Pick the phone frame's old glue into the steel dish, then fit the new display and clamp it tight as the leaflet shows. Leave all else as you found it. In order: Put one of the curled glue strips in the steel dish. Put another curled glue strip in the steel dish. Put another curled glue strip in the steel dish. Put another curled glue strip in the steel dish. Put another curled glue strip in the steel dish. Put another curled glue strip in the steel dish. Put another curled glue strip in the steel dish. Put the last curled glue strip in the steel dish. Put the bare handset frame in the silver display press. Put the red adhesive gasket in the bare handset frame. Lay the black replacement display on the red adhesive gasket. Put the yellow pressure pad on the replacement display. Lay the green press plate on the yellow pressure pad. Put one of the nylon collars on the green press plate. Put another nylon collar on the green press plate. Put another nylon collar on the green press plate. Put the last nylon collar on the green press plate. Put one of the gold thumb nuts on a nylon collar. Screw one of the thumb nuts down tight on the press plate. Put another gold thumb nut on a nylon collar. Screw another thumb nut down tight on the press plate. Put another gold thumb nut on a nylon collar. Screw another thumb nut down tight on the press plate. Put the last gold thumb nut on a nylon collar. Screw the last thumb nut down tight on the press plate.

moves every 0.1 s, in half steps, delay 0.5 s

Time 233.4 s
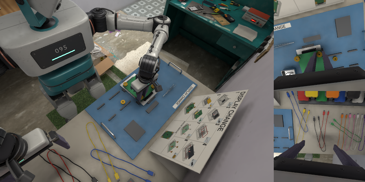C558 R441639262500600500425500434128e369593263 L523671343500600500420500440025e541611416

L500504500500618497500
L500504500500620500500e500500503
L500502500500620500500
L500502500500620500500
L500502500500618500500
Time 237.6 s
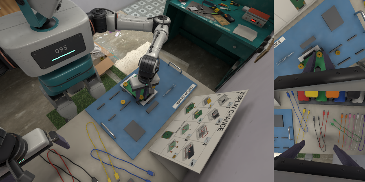C558 R441639262500600500425500434128e369593264 L523672344500600500411500454031e541611416

L500500500500380500500
L500500500499380501500
L500500500499390501484e499494499
L500500500500432500500
L500500500500476500500
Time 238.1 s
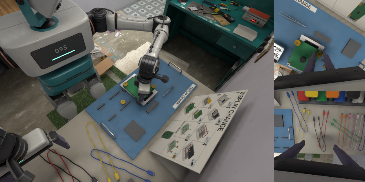C558 R441639262500600500425500434128e369592263 L523672344500600500503500400031e541611416

hold
hold
hold
hold
L500500500500550500500
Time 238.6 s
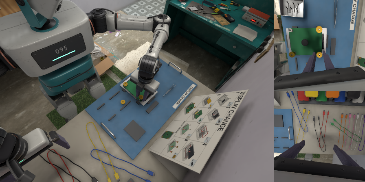C558 R441639262500600500425500434128e369593264 L523672344500600500584500446031e541610416

L500500500500600500500
L500500500500616500500
L500500500500618500500e500498500
L500500500500618500500
L500500500500618500500
L500500500501618499500
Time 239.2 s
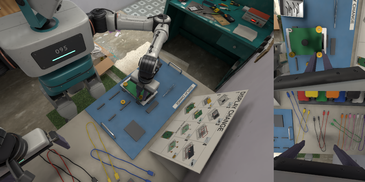C558 R441638262500600500425500434128e369593264 L523672343500600500576500436023e541610416

L500500500500618500500e500500500
L500500500500618500500
L500500500500618500500
L500500500500618500500e500498503
L500500500499620499500
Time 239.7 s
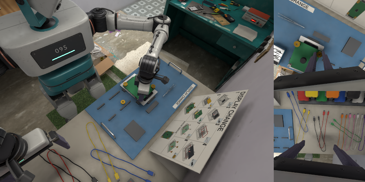C558 R441639262500600500425500434128e369592263 L523672343500600500476500403023e541611416

L500500500499620499500
L500500500499618499500
L500500500499618499500e499496499
L500500500499618499500
L500500500499618499500
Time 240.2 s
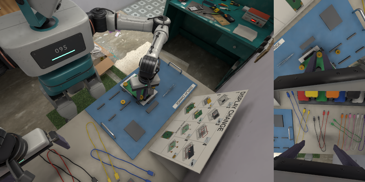C558 R441639262500600500425500434128e369593263 L523672343500600500402500480023e541611416

L500500500499618499500
L500500500499618499500
L500500500499618499500e499498499
L500500500500618500500
L500500500500618500500
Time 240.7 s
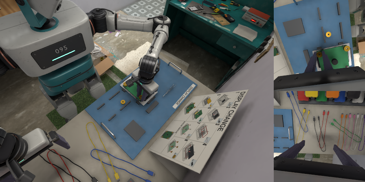C558 R441639262500600500425500434128e369593263 L523672343500600500440500580023e541612416

L500500500500618500500e501502501
L500500500500620500500
L500500500500620500500
L500500500500610500510e501500501
L500500500500568500508
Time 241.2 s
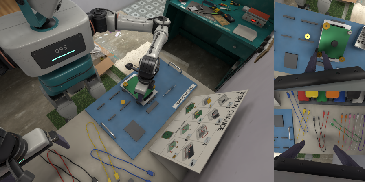C558 R441638262500600500425500434128e369593263 L523672343500600500545500589023e541612416

L500500500500524500500
hold
hold
hold
hold
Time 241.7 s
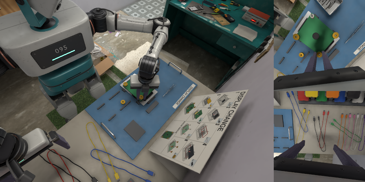C558 R441639262500600500425500434128e369593263 L523672343500600500600500500023e541613415

hold
L500500500500450500500
L500500500500400500500
L500500500500384500500e501496501
L500500500500382500500
L500500500500382500500
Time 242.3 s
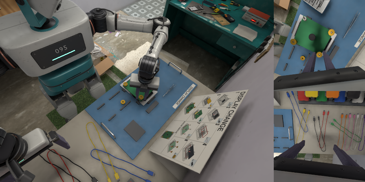C558 R441638262500600500425500434128e369593263 L523672343500600500599500489031e541613415

L500500500500382500500e501496501
L500500500500382500500
L500500500500382500500
Re501500501 L500500500500382500500e500496500
Re504510499 L500500500500382500500
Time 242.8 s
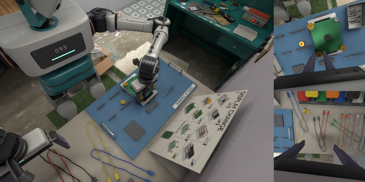C558 R441638262500600500425500434128e369592263 L523672343500600500568500573031e541613416

L500498500500382500500
L500500500500382500500
L500502500500382500500
L500500500500382500500e500494503
L500500500500382500500
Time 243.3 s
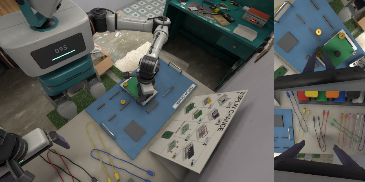C558 R441639262500600500425500434128e369592264 L523672344500600500464500593031e541612416

L500500500500382500500
L500500500499382501500
L500500500499382501500e499492499
L500500500501382501500
L500498500500382500500
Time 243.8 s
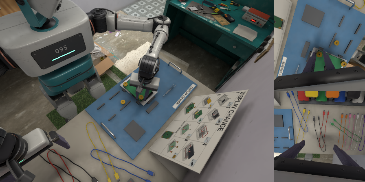C558 R441639262500600500425500434128e369594263 L523672343501600500400501508031e541612416

L500500500500382500500
L500500500499382501500
L500500500499382501500e499494499
L500500500500382500500
L500500500500382500500
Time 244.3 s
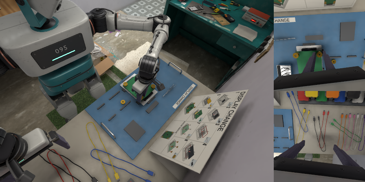C558 R441639262500600500425500434128e369594263 L523672343500600500450500413031e541611416

L500500500500390500484
L500500500500430500500
hold
L500500500500496500500
hold
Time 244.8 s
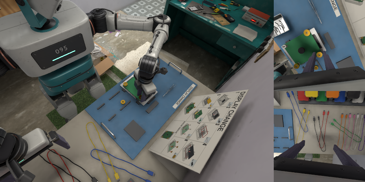C558 R441639262500600500425500434128e369594263 L523672343500600500556500417031e541610416

hold
hold
hold
L500500500500550500500e500496500
L500500500500600500500
L500500500500616500500
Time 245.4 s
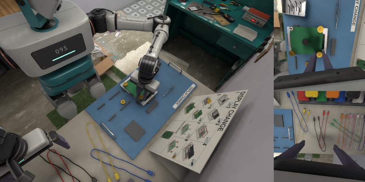C558 R441638262500600500425500434128e369594263 L523672343500600500585500448025e541611416

L500500500500618500500
L500500500500618500500e500498503
L500500500500618500500
L500500500500618500500
L500500500500618500500
L500500500500620500500e500500500
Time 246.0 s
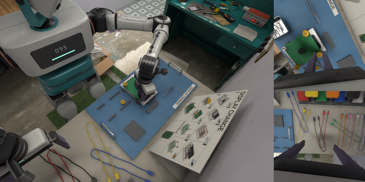C558 R441639262500600500425500434128e369593263 L523672343500600500531500405025e541611416

L500500500500620500500
L500500500500618500500
L500500500500618500500e500498503
L500500500500618500500
L500500500499618499500
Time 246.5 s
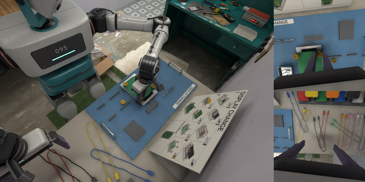C558 R441638262500600500425500434128e369593263 L523672343500600500428500431025e541612416

L500500500499618499500
L500500500500618500500e499498499
L500500500500618500500
L500500500499618499500
L500500500499618499500
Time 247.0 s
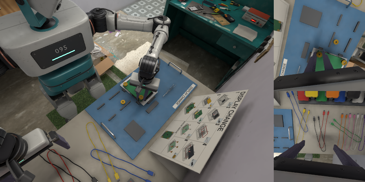C558 R441639262500600500425500434128e369593263 L523672343500600500406500535025e541611416

L500500500499618499500e500500500
L500500500500620500500
L500500500500620500500
L500500500500618500500e501498501
L500500500500618500500
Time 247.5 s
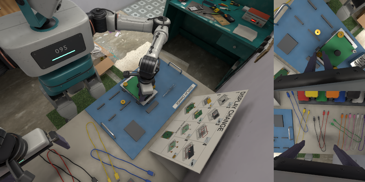C558 R441639262500600500425500434128e369593263 L523672343500600500491500600025e541612416

L500500500500618500500
L500500500500610500510
L500500500500568500506
L500500500500524500500
hold
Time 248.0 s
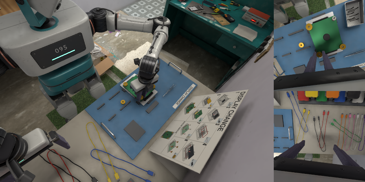C558 R441638262500600500425500434128e369593263 L523672343500600500586500551025e541613416

hold
L500500500500500500500
hold
hold
hold
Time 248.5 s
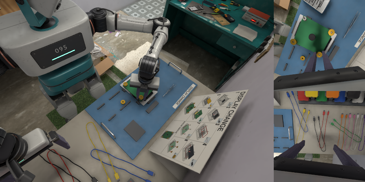C558 R441639262500600500425500434128e369593263 L523672343500600500599500489029e541613415

L500500500500450500500e503494503
L500500500500400500500
L500500500500384500500
L500500500500382500500e501498501
L500500500500382500500
L500500500500382500500
L500500500500382500500e501496501
L500500500500382500500
